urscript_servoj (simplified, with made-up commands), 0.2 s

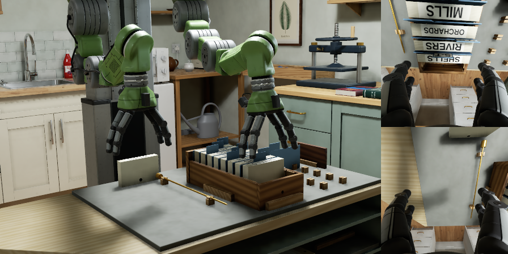R joints 10 -10 89 35 120 148 20, 514 -270 167, 0 1 -100, 0 100 1, 126, tips 18 -74 147, 18 74 146, -18 74 146, -18 -74 146. L joints -19 55 13 35 139 116 71, 698 2 147, 14 1 -99, -2 100 0, 126, tips 18 74 147, 18 -74 146, -18 -73 147, -18 73 147. Torso joints 709. Base. Camera 1612 -866 446, -81 56 -19, 57 82 -3
right: servoj([0.1681, -0.1816, 1.5488, 0.6045, 2.0926, 2.5881, 0.3469])
right: rq_move(0)
right: set_thumb([0.018, -0.074, 0.147])
right: set_index([0.018, 0.074, 0.146])
right: set_middle([-0.018, 0.074, 0.146])
right: set_ring([-0.018, -0.074, 0.146])
left: servoj([-0.3257, 0.9515, 0.2227, 0.6075, 2.4174, 2.0222, 1.2331])
left: rq_move(0)
left: set_thumb([0.018, 0.074, 0.147])
left: set_index([0.018, -0.074, 0.146])
left: set_middle([-0.018, -0.073, 0.147])
left: set_ring([-0.018, 0.073, 0.147])
set_torso([0.709])
set_base([0.000, 0.000, 0.0000])

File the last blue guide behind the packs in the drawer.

right: servoj([0.1678, -0.1806, 1.5481, 0.6043, 2.0926, 2.5878, 0.3473])
right: set_thumb([0.018, -0.074, 0.146])
left: servoj([-0.3206, 0.9224, 0.2672, 0.6287, 2.3790, 2.0928, 1.2383])
left: rq_move(24)
left: set_thumb([0.018, 0.064, 0.147])
left: set_index([0.018, -0.063, 0.147])
left: set_middle([-0.018, -0.063, 0.146])
left: set_ring([-0.018, 0.063, 0.147])
set_base([0.000, 0.000, -0.0002])
